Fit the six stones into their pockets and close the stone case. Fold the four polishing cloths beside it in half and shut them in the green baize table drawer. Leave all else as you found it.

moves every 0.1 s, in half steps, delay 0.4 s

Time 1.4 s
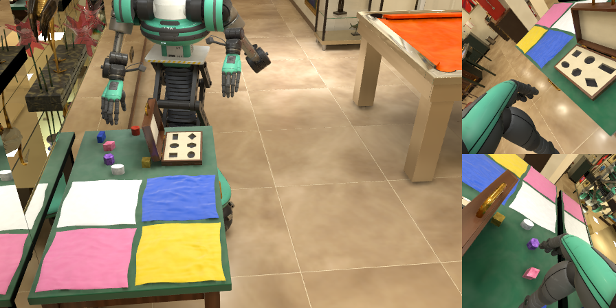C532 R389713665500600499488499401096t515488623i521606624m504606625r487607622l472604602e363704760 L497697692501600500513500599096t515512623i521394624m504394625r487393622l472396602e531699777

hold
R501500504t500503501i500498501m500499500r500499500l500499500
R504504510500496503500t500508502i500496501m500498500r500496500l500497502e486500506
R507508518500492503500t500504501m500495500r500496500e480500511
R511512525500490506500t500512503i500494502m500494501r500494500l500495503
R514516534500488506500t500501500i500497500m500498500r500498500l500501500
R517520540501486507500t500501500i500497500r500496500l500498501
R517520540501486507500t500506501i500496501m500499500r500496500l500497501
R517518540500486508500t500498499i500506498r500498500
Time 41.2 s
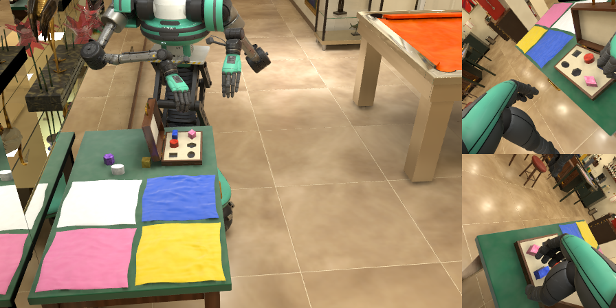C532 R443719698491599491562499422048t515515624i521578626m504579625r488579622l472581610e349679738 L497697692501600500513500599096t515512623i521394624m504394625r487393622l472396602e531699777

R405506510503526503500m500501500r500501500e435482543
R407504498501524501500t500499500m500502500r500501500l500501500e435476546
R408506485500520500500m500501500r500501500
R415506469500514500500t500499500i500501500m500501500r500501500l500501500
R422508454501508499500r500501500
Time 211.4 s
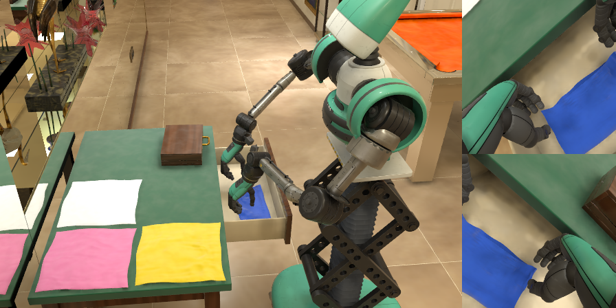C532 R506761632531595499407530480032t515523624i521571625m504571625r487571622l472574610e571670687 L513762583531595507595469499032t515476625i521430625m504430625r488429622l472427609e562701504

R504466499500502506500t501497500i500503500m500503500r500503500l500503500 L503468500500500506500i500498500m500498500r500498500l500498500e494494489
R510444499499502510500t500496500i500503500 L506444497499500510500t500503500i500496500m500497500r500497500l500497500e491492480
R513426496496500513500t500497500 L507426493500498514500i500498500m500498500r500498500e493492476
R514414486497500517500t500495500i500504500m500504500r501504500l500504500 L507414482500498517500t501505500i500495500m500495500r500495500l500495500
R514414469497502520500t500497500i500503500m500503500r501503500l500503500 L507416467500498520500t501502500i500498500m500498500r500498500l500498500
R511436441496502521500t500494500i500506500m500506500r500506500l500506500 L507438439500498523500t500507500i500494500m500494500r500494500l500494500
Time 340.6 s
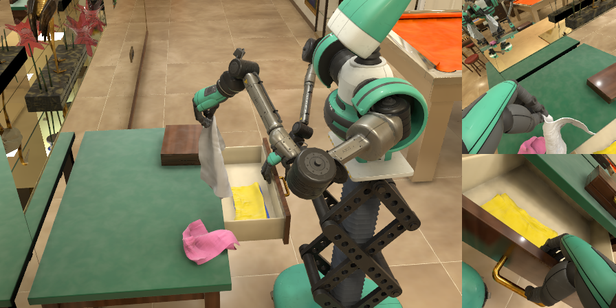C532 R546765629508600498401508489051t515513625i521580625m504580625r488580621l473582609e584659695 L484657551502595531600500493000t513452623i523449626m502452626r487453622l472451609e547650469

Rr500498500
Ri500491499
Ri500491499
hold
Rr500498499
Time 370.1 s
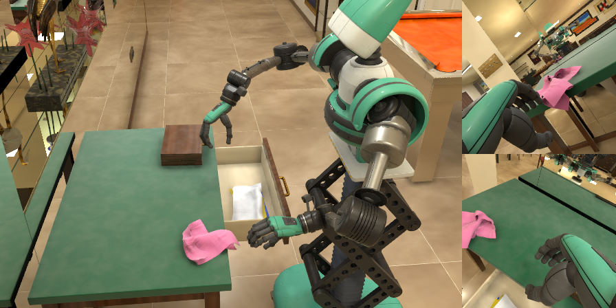C532 R490702592516595472404508474047t515516624i521578625m504578625r487579622l473580609e553660683 L521745516436577491574564518051t515486624i521420625m504420625r487420622l472417609e575675456

L477500489497532517500t500499500m500501500e520486486
L480504494499528524500
L486508500502522530500t500501500m500501500r500501500
L489510506503518534500
L490510507502516533500
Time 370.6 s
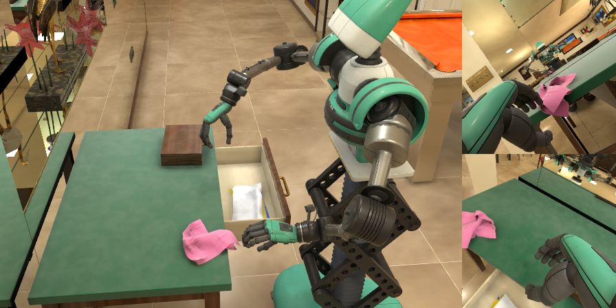C532 R490702592516595472404508474047t515516624i521578625m504578625r487579622l473580609e554660683 L516745514429570503571571502047t515483624i521422625m504421625r487421622l472419609e578671453

L490508507503512528500
L492506506503510523500
L494504503501508516500
L494502503500504508500
L483502506501502507500
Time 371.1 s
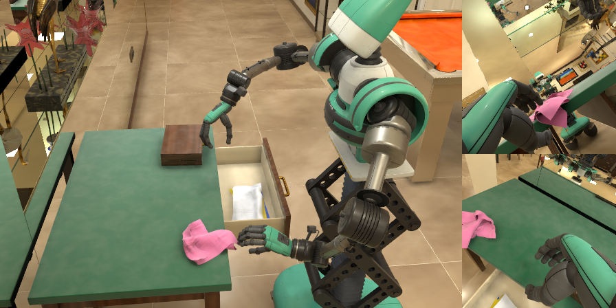C532 R490702592516595472404508474047t515516624i521578625m504578625r487579622l473580609e554659683 L512746515415549518549587491047t515484624i521422625m504422625r487422622l472419609e577675456

L472500509501500507500
L469498509500500506500
L475496506
L484494504
L494490503
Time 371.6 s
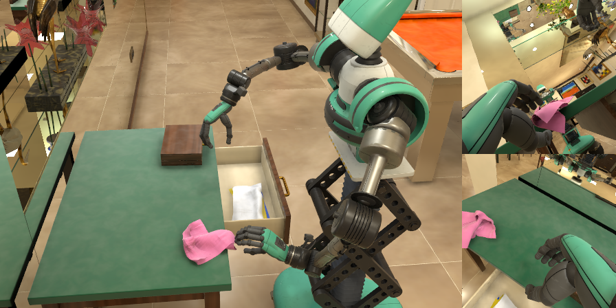C532 R490702592516595472404508474047t515516624i521578625m504578625r487579622l473580609e554659683 L509747516411539523538592490047t515484624i521422625m504422625r487422622l472419609e574680460

L499486501
L501482501
L501482501e496488493
L501482501
L501484501
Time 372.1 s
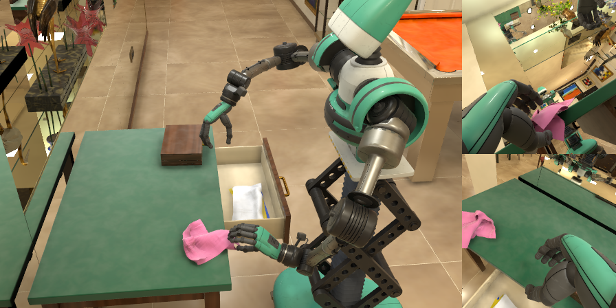C532 R490702592516595472404508474047t515516624i521578625m504578625r487579622l473580609e554659683 L504745518410537523536593490047t515484624i521422625m504422625r487422622l472419609e572680462

L500486500
L499486501
L499488501
hold
L500498500
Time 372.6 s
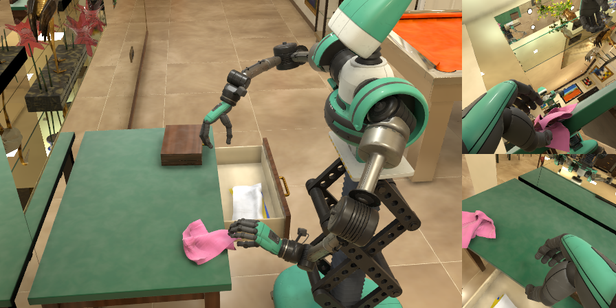C532 R490702592516595472404508474047t515516624i521578625m504578625r487579622l473580609e554659683 L505741518410538523536593490047t515484624i521422625m504422625r487422622l472419609e572677460

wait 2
L500502500500496497500r500505500l501505500
L499502501500492492500t501492499i500505499m500502499r500506500l501506500
L500502503499488490500t500498500i500502500m500502500r500502500l500501500
L501502501499486490500t500494500i500507500m500507500r500505500l500503500
L501504501499484490500i500506501m500510501r500505500l500504500
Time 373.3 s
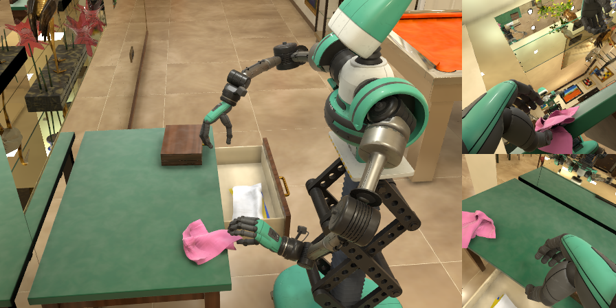C532 R490702592516595472404508474047t515516624i521578625m504578625r487579622l473580609e554659683 L504739518410538523536593490047t515484624i521422625m504422625r487422622l472420609e573676459

L501504501499486490500t500494500i500506500m500512500r500508500l500506500
L501504501499488493500t500491500i500506500m500505500l500510500
L504506501500490494500t500490500i500508500m500506500r500506500l500506500
L504506501499492496500t500490500i500505500m500505500r500506500l500505500
L503506500499494496500t500497500i500506500m500505500r500506500l500506500
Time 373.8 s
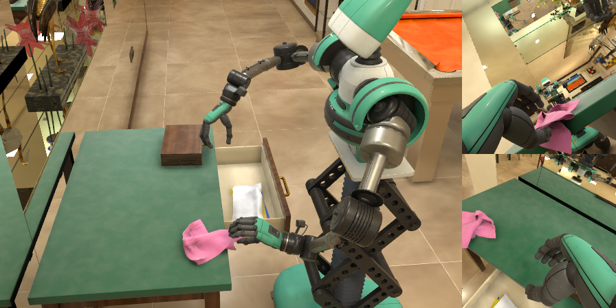C532 R490702592516595472404508474047t515516624i521578625m504578625r487579622l473580609e554659683 L504740518412545513544589494034t515478624i521429626m504429625r487429622l473426609e573677459

L503506500t500497500i500506500m500506500r500506500
L504506499t500497500i500506500m500505500r500506500l500506500
L504504499t500496500i500507500m500506500r500506500l500506500
Lt500496500i500507500m500506500r500506500l500506500
L500500500t500496500i500507499m500506500r500506500l500506500
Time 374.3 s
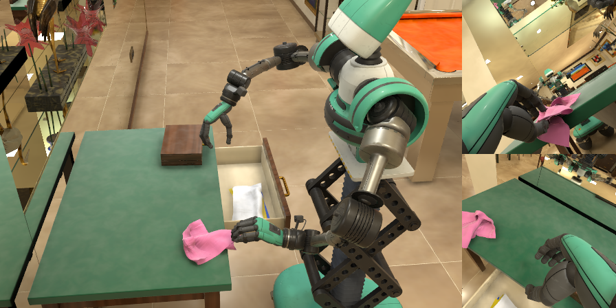C532 R490702592516595472404508474047t515516624i521578625m504578625r487579622l473580609e554659683 L505742518413549505549587497012t515466624i521438626m504440625r487439622l472436610e574678459

Lt500496500i500507498m500506499r500506500l500506500
Lt500495500m500506499r500505499l501505499
Lt500493499
Lt501484494i498508497m501505497
Lt503470487i497516493m501509495
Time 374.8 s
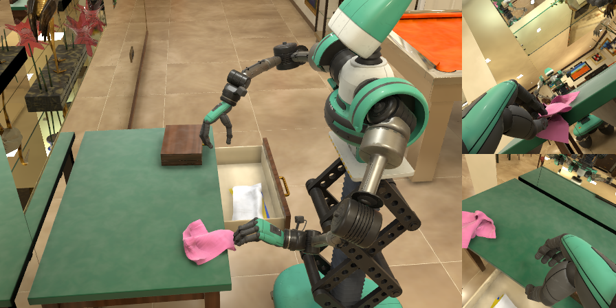C532 R490702592516595472404508474047t515516624i521578625m504578625r487579622l473580609e554659683 L506743518413550505550587497000t515462625i521448626m504448626r487448622l472446610e574679460

Lt505461479i497522490m502512493
hold
hold
L499494499501500496500t506466481i496521489
R499498501497502500500 L496484499503500492500
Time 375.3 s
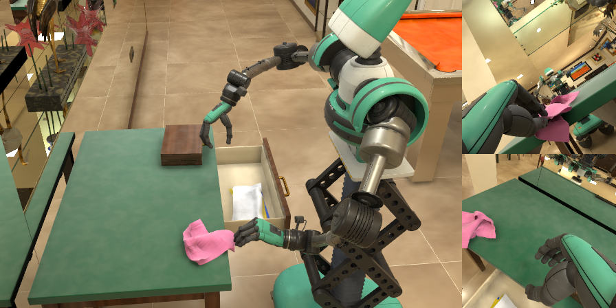C532 R490702592516595472404508474047t515516624i521578625m504578625r487579622l473580609e554659683 L506743518413550505550587497000t515460625i522449626m504451626r487453621l473451609e574679460

R497498503493506501500 L492468497501500484500
R497498503492508503500 L487456496501500479500t506466481m503511494
R496498504490510501500 L486446494503500475500e513442462
R494496503490512501500 L483440494503502472500e515436462
R493498504489512503500e511492508 L479436496504502470500
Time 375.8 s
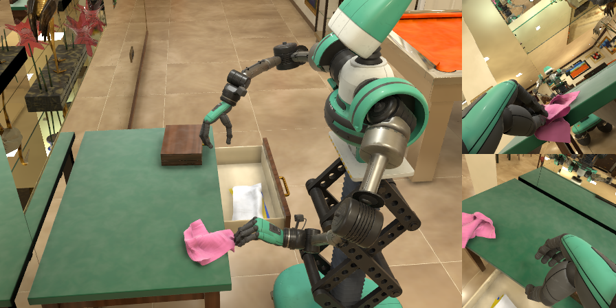C532 R490702592516594471404508474047t515516624i521578625m504578625r487579622l473580609e554659683 L505742518415552505552585498000t514456624i522450625m502452625r487453621l473451609e574677458

R494498503489512503500 L476434496504502470500
R494498506487512501500 L472430497506504472500i496522489
R496498504487512501500 L466426500507506473500
R493496504487512501500 L462424502508504475500
R494498503489512503500 L462426502508504475500
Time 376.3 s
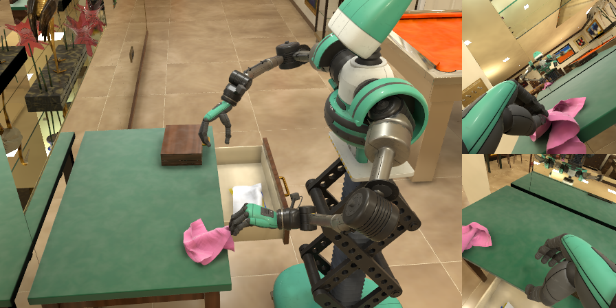C532 R488701592511592462402505483047t515516624i521578625m504578625r487579622l473580609e556659685 L502729516429570507570571499000t514455623i522450626m505452626r487453621l473451609e578663449

R494500503489512503500 L463428500508504475500
R494498503487512501500 L462426502508504475500
R496498504487512501500 L462426502508504475500
R496498504489512503500 L462428502508504475500
R494498503489512503500 L462430504508504475500e475458506
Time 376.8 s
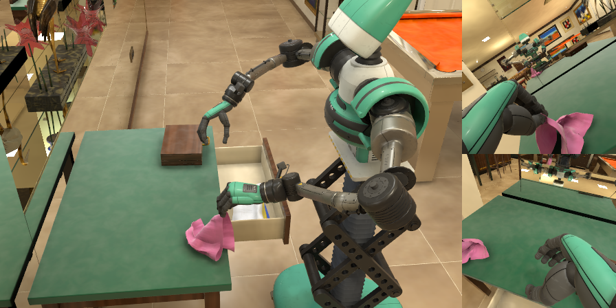C532 R486701593504587450400501494047t515516624i521578625m504578625r487579622l473580609e560658688 L493709517450585515586550500000t514454623i522449626m505451626r487453621l473451609e583648444

R494498503487512501500 L462430507508504475500e468458510
R494498503487512501500 L462432519508506477500e460462514
R496500504487512501500 L465438530510506482500e455466520
R494498503489512503500 L465442538510504484500
R493496504489512503500 L463444543511504486500
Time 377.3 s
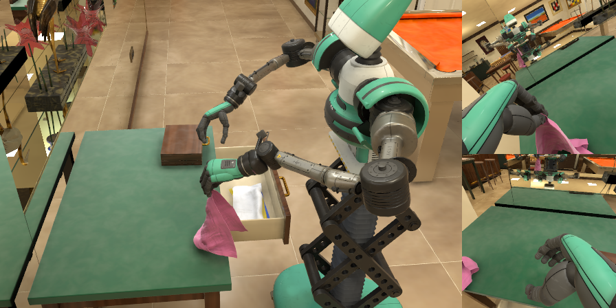C532 R485700594497582442400499504047t515516624i521578625m504578625r487579622l473580609e563658689 L484693518469592522595532500000t514455623i522449626m505451626r487453621l473451609e580641445

R494498503487512501500 L465446547511504489500
R494498503487512501500 L465446544511504489500
R494498503489514503500 L465446544511504489500
R494498503489512503500 L463446545511504489500
R497500503487512501500 L465448547511502489500
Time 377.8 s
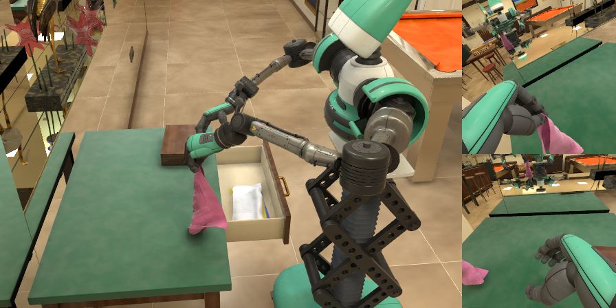C532 R483699594489575434401498515047t515516624i521578625m504578625r487579622l473580609e565659689 L475677526485594532599517497000t513455623i522449626m505451626r487453621l473451609e568632450

R496498504487512501500 L466448545511502489500e456474544
R496498501490510501500 L469454540510504490500e462478541
R497498500493508501500 L475462531507504493500
R497498500493506501500 L482474521504502496500
R499498501496504501500 L489482511503500497500
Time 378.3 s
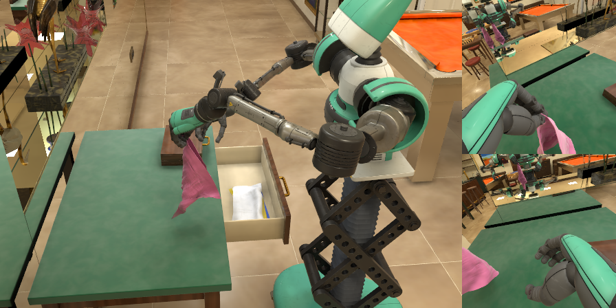C532 R481699595480567428403499526047t515516624i521578625m504578625r487579622l473580609e567660690 L467663538496591541600506495000t513455623i522449626m505450627r487453621l473451609e556627459

L496490507
R500500500500502500500
R500500500
hold
hold
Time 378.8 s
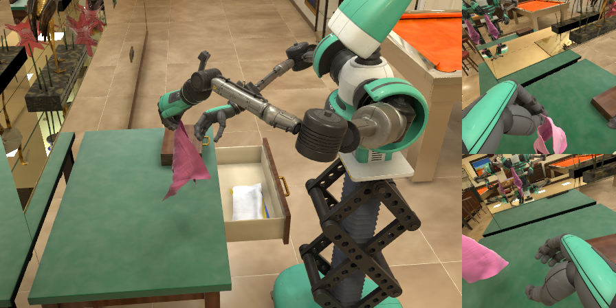C532 R480698595474561425405500532047t515516624i521578625m504578625r487579622l473580609e568662690 L461654546503589546600500493000t513454623i522449626m505450627r487453621l473451609e549623467

hold
hold
hold
hold
hold
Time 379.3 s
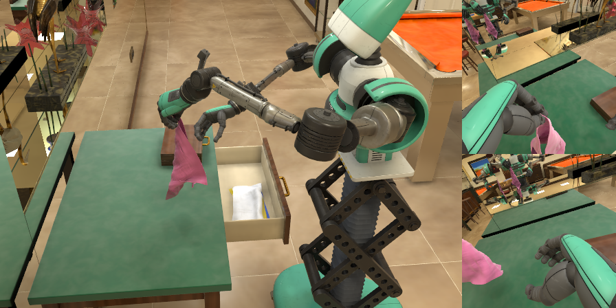C532 R480698595474561426406500533047t515516624i521578625m504578625r487579622l473580609e568662690 L461654546503588547600500493000t513455623i522449626m505450627r487453621l473451609e549623468

hold
hold
hold
hold
hold
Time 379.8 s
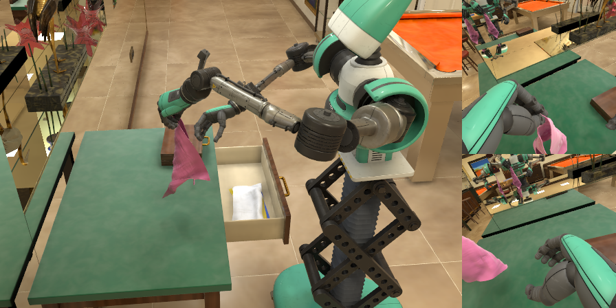C532 R480698595474561426406500533047t515516624i521578625m504578625r487579622l473580609e568662690 L461654546503588547600500493000t513455623i522449626m505450627r487453621l473451609e549623468

hold
hold
hold
hold
hold
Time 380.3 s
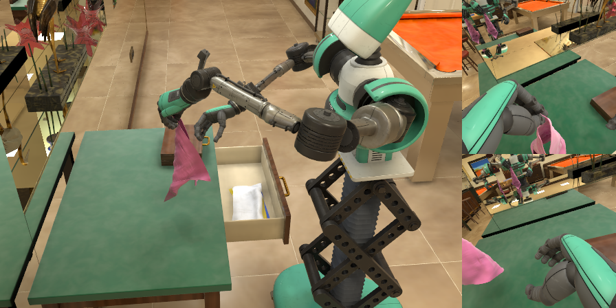C532 R480698595474561426406500533047t515516624i521578625m504578625r487579622l473580609e568662690 L461654546503588547600500493000t513455623i522449626m505450627r487453621l473451609e549623468

hold
hold
hold
hold
hold
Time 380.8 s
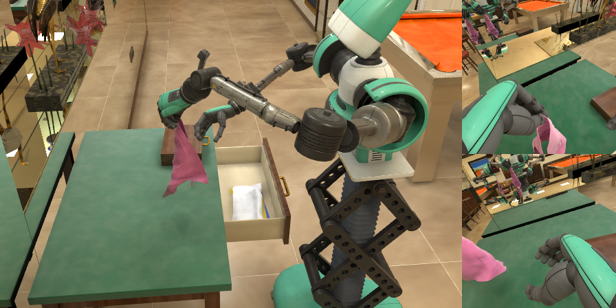C532 R480698595474561426406500533047t515516624i521578625m504578625r487579622l473580609e568662690 L461654546503588547600500493000t513455623i522449626m505450627r487453621l473451609e549623468

hold
hold
hold
hold
hold
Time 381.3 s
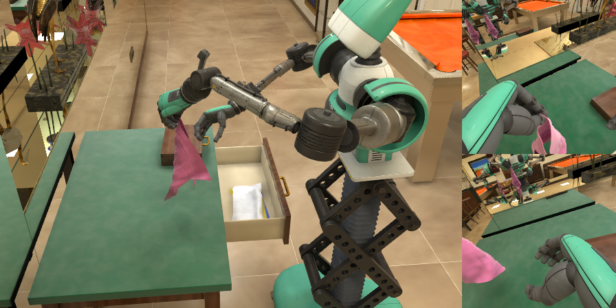C532 R480698595474561426406500533047t515516624i521578625m504578625r487579622l473580609e568662690 L461654546503588547600500493000t513455623i522449626m505450627r487453621l473451609e549623468

hold
hold
hold
hold
hold
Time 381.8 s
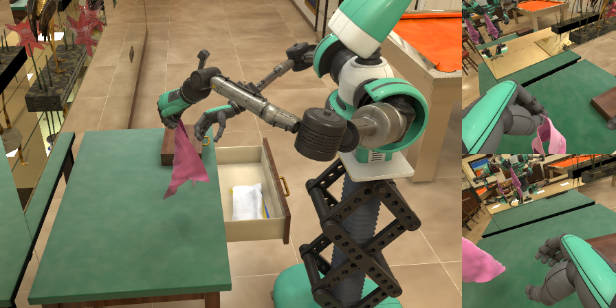C532 R480698595474561426406500533047t515516624i521578625m504578625r487579622l473580609e568662690 L461654546503588547600500493000t513455623i522449626m505450627r487453621l473451609e549623468

hold
hold
hold
hold
hold
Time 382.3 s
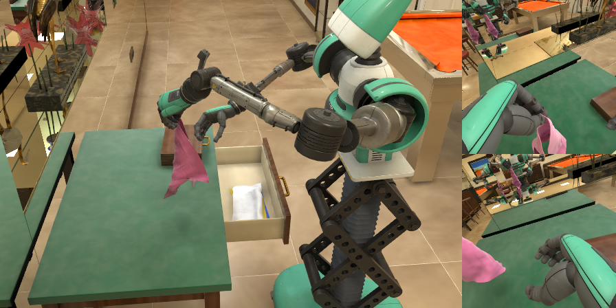C532 R480698595474561426406500533047t515516624i521578625m504578625r487579622l473580609e568662690 L461654546503588547600500493000t513455623i522449626m505450627r487453621l473451609e549623468

hold
hold
hold
hold
hold
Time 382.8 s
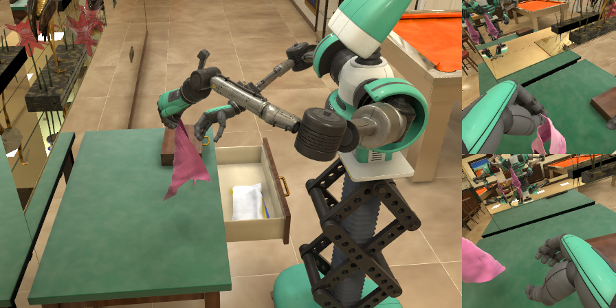C532 R480698595474561426406500533047t515516624i521578625m504578625r487579622l473580609e568662690 L461654546503588547600500493000t513455623i522449626m505450627r487453621l473451609e549623468

hold
hold
hold
hold
hold
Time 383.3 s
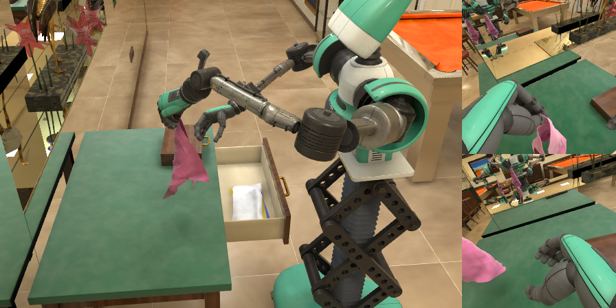C532 R480698595474561426406500533047t515516624i521578625m504578625r487579622l473580609e568662690 L461654546503588547600500493000t513455623i522449626m505450627r487453621l473451609e549623468

hold
hold
hold
hold
hold
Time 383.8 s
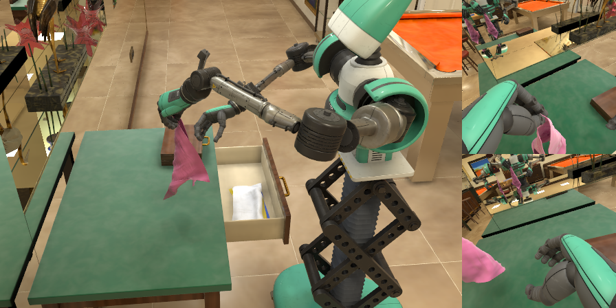C532 R480698595474561426406500533047t515516624i521578625m504578625r487579622l473580609e568662690 L461654546503588547600500493000t513455623i522449626m505450627r487453621l473451609e549623468

hold
hold
hold
hold
hold
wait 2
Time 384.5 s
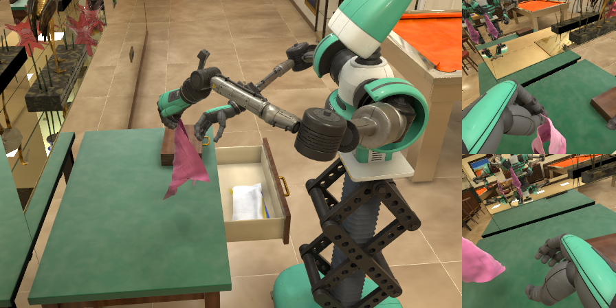C532 R480698595474561426406500533047t515516624i521578625m504578625r487579622l473580609e568662690 L461654546503588547600500493000t513455623i522449626m505450627r487453621l473451609e549623468

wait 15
L500500497497498497500
L500500497493494496500
L501498496487488493500
L501498496482484490500
L501500496479482487500
L500502494477482486500
L499500493476480487500
L499500493476480487500
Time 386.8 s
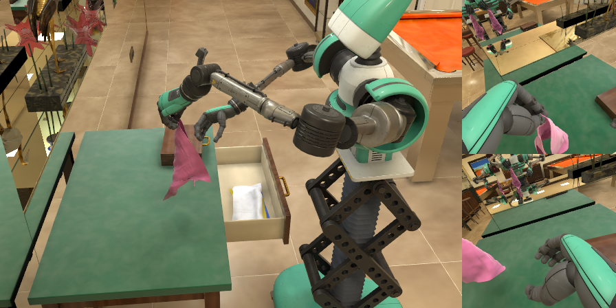C532 R480698595474561426406500533047t515516624i521578625m504578625r487579622l473580609e568662690 L461654545504591541600496499000t513455623i522449626m505450627r487453621l473451609e548621469

L500500494476480487500
L500502494476480487500
L500502494476480487500
L500502494476480487500
L500502494476480487500
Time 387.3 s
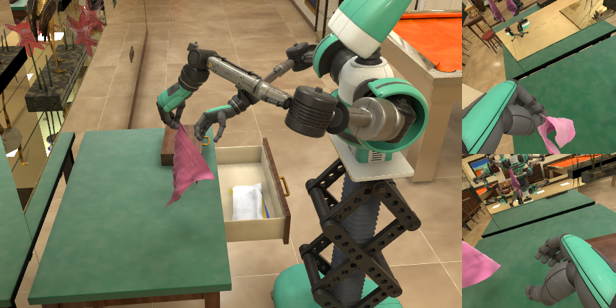C532 R480698595474561426406500533047t515516624i521578625m504578625r487579622l473580609e568662690 L461654543510597524597486518000t513455623i522449626m505450627r487453621l473451609e544615478

L499502493476480487500e486484557
L499502493476480487500
L500502492476480487500
L501502493476480487500
L499504493476480487500
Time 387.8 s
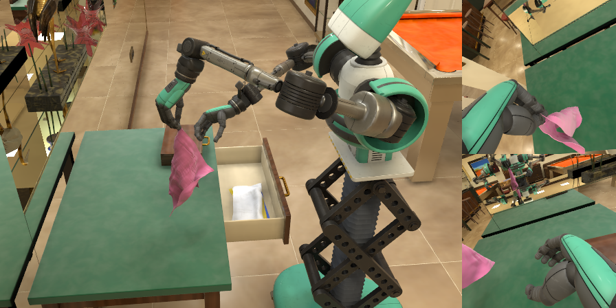C532 R480698595474561426406500533047t515516624i521578625m504578625r487579622l473580609e568662690 L461655540519598506590481538000t514455623i522449626m505450627r487453621l473451609e540611490

L499504493476482487500
L499502493476482487500
L500500494480484489500
L500502497483486492500
L500500497489492494500e493524535
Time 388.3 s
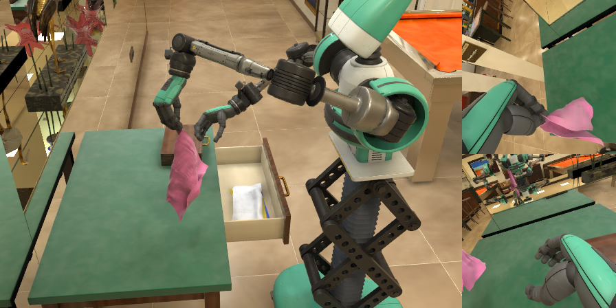C532 R480698595474561426406500533047t515516624i521578625m504578625r487579622l473580609e568662690 L461656538530595490579481558000t514455623i522449626m505450627r487453621l473451609e536610506

L500500497493494496500
L500500497
hold
hold
hold
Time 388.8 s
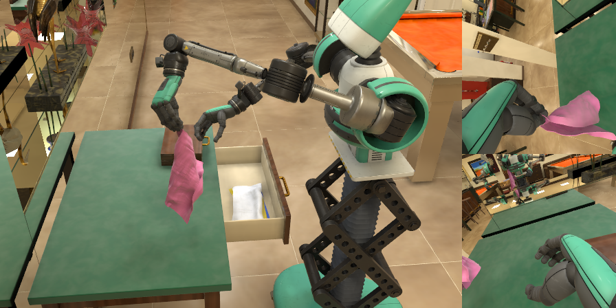C532 R480698595474561426406500533047t515516624i521578625m504578625r487579622l473580609e568662690 L461656536540590481570484569000t514455623i522449626m505450627r487453621l473451609e534615520

hold
hold
hold
hold
hold
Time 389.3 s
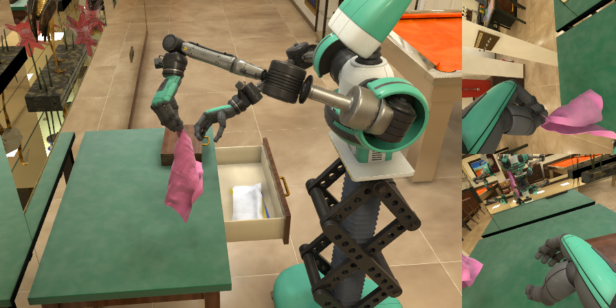C532 R480698595474561426406500533047t515516624i521578625m504578625r487579622l473580609e568662690 L461656536541589480569484570000t514455623i522449626m505450627r487453621l473451609e533616522

hold
hold
hold
hold
hold
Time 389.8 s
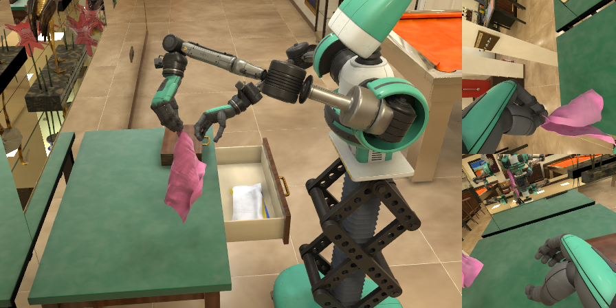C532 R480698595474561426406500533047t515516624i521578625m504578625r487579622l473580609e568662690 L461656536541589480570484570000t514455623i522449626m505450627r487453621l473451609e533616522

hold
hold
hold
hold
hold
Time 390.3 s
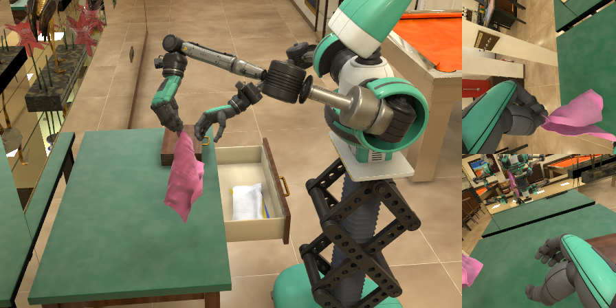C532 R480698595474561426406500533047t515516624i521578625m504578625r487579622l473580609e568662690 L461656536541589480570484570000t514455623i522449626m505450627r487453621l473451609e533616522

hold
hold
hold
hold
hold
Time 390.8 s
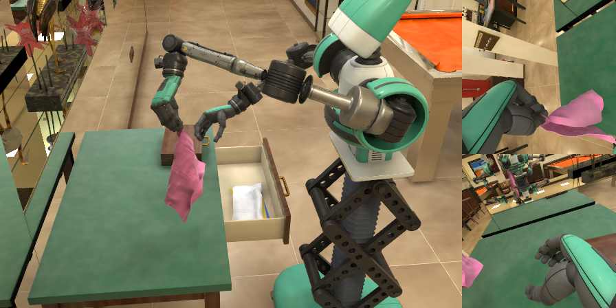C532 R480698595474561426406500533047t515516624i521578625m504578625r487579622l473580609e568662690 L461656536541589480570484570000t514455623i522449626m505450627r487453621l473451609e533616522

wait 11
R504504493499504501500
R510508484494508503500e496514493
R518512470492516506500e496536484
R522514460490524507500t500502500i500499500r500499500
R528518452486528509500t500501500m500499500
R529520450484530510500l500499500
R531522449484530510500
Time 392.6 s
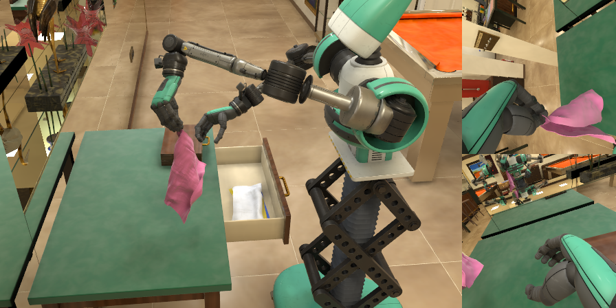C532 R481700593470559425407499537047t515516624i521578625m504578625r487579622l473580609e567666688 L461656536541589480570484570000t514455623i522449626m505450627r487453621l473451609e533617522

R529522448484532510500t500501500r500499500
R528522446484532510500i500499500m500499500
R525520446484532510500m499500500r500499500l499499500e517576412
R515514445486530511500t500505500i500497500m500499500e509566405
R505506441489530514500t500501500i500499500m500499500r500499500l500499500e502558398
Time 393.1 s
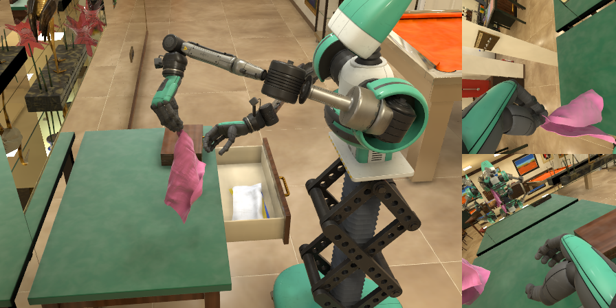C532 R487704581447547429419498559045t515517624i521577625m504577625r487578622l473579609e570688674 L461656536541589480570484570000t514455623i522449626m505450627r487453621l473451609e533617522

R497504438492532514500t500504500i500498500m500498500e497550390
R493500436492532514500t500499500i500499500m501500500r500498500l500499500
R491498438492530514500i499500500m500499500
R493500439492530514500t500499500l500499500
R494500446492526511500
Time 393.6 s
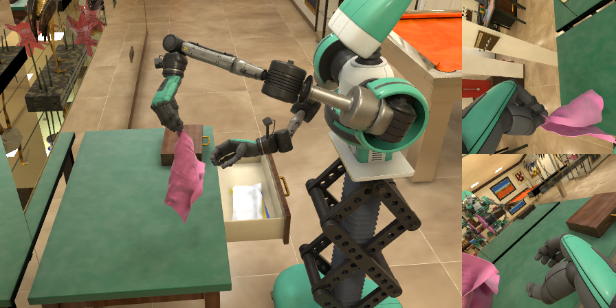C532 R491707568427534440436499577041t515520624i521575625m504576625r487577622l472578609e572703655 L461656536541589480570484570000t514455623i522449626m505450627r487453621l473451609e533617522

R496498456494520509500
R496498473497514506500i501500500
R499500484499508504500
R499500493
hold
